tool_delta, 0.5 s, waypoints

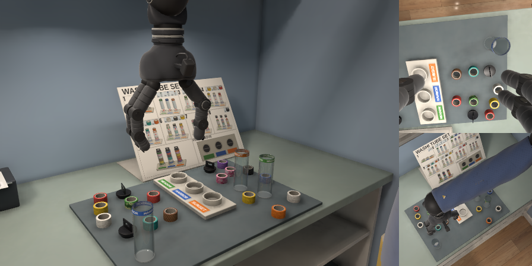R -59 205 653, 0 100 0, -88 -1 -47, 102, tips 0 -67 177, 15 57 178, -15 57 178. Base. Camera 442, 0 29 96, 100 -1 0

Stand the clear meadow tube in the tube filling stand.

R478386525501500500463t500518500i500479500m500479500 B500500500
